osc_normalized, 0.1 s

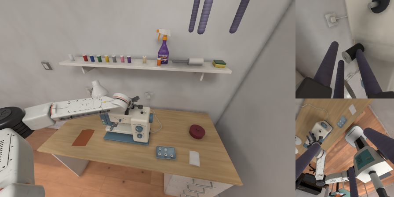R 503 -105 792, 0 0 -100, 0 -100 0, 116. L 701 209 336, 79 0 -62, -62 0 -79, 47. Camera 142 14 795, 80 12 -59, 14 -99 0

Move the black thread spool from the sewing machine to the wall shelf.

[0.000, 0.000, 0.000, 0.000, 0.000, 0.000, -1.00, 0.000, 0.000, 0.000, 0.000, 0.000, 0.000, 0.52]
